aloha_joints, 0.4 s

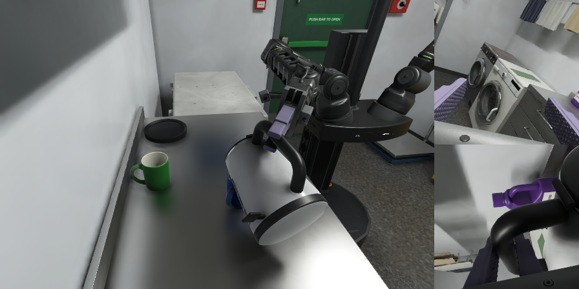R joints 93 44 88 92 -148 35 169, 628 -678 280, 79 -60 -12, -18 -4 -98, 23. L joints 9 0 -20 143 109 59 35, 522 212 183, 86 -50 -7, -46 -84 28, 110. Torso joints 541. Camera 998 -844 513, -83 13 -53, 15 99 1
[0.163, 0.006, -0.353, 2.487, 1.905, 1.038, 0.603, 1.00, 1.625, 0.770, 1.535, 1.612, -2.580, 0.615, 2.950, 0.21, 0.541]

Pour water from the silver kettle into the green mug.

[0.165, 0.008, -0.354, 2.488, 1.906, 1.041, 0.600, 1.00, 1.637, 0.842, 1.601, 1.625, -2.620, 0.647, 2.924, 0.00, 0.542]
